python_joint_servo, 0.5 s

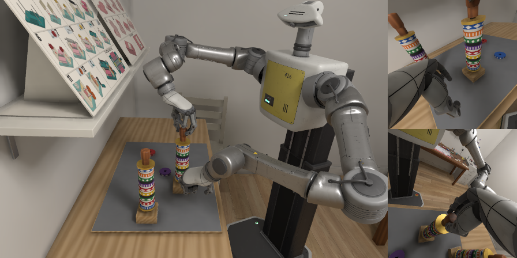R joints 90 43 -73 99 128 -71 -60, 550 2 1139, 0 -1 -100, -63 78 -1, 22, tips 15 31 134, 26 69 135, 7 70 135, -11 44 65. L joints 41 60 -56 122 64 -49 36, 549 141 964, -24 -25 -94, -79 61 4, 38, tips 13 -13 128, 16 -89 130, 7 -47 80, -11 -44 71. Torso joints 816. Base. Camera 882 816 1569, -38 -82 -44, -92 40 5
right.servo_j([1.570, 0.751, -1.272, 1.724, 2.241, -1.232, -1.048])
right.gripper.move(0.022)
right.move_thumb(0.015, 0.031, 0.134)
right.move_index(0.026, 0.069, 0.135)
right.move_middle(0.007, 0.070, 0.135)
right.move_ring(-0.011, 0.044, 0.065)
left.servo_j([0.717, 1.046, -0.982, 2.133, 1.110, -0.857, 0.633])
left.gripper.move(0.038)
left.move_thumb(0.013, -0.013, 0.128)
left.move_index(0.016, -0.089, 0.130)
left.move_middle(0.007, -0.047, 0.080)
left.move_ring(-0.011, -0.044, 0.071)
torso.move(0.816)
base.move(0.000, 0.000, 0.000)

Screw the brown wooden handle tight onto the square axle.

right.servo_j([1.781, 0.948, -1.680, 2.137, 1.593, -0.568, 0.245])
right.gripper.move(0.007)
right.move_thumb(0.016, 0.045, 0.130)
right.move_index(0.025, 0.063, 0.133)
right.move_middle(0.006, 0.063, 0.133)
right.move_ring(-0.011, 0.046, 0.060)
left.servo_j([0.719, 1.045, -0.982, 2.130, 1.112, -0.858, 0.631])
left.gripper.move(0.039)
left.move_thumb(0.013, -0.013, 0.129)
